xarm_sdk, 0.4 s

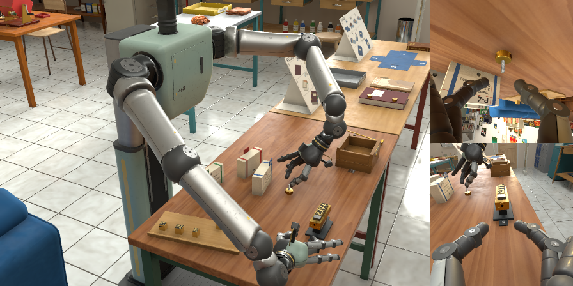R 640 -201 876, -5 98 -21, 100 5 0, 36, tips 0 -28 144, 23 103 129, 0 26 146, -23 100 131. L 470 101 858, -47 -41 -78, 66 -75 0, 36, tips 0 28 145, 23 -101 131, 0 -26 147, -23 -101 131. Base. Camera 1003 -1197 1714, -49 75 -46, 85 53 -3
right.set_servo_cartesian([640.0, -200.6, 876.0, -178.9, -77.7, 91.8])
right.set_gripper_position(246)
right.move_thumb(0.0, -27.7, 144.3)
right.move_index(23.0, 102.6, 128.9)
right.move_middle(0.0, 26.4, 146.3)
right.move_ring(-23.0, 100.5, 131.1)
left.set_servo_cartesian([469.7, 100.8, 858.3, 179.8, 38.5, 41.4])
left.set_gripper_position(245)
left.move_thumb(0.0, 28.0, 144.9)
left.move_index(23.0, -100.6, 131.1)
left.move_middle(0.0, -26.1, 146.7)
left.move_ring(-23.0, -100.6, 131.1)
base.move(0.0, 0.0, 0.0)

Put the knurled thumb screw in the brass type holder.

right.set_servo_cartesian([640.1, -200.3, 875.9, -178.9, -77.7, 91.8])
right.set_gripper_position(247)
right.move_thumb(0.0, -27.9, 144.3)
right.move_index(23.0, 102.0, 129.5)
right.move_middle(0.0, 26.6, 146.3)
right.move_ring(-23.0, 102.8, 128.9)
left.set_servo_cartesian([471.3, 102.9, 827.0, 179.9, 38.5, 41.4])
left.move_thumb(0.0, 27.7, 144.8)
left.move_index(23.0, -103.2, 128.5)
left.move_middle(0.0, -25.7, 146.6)
left.move_ring(-23.0, -103.2, 128.5)
base.move(-0.1, -0.1, 0.0)
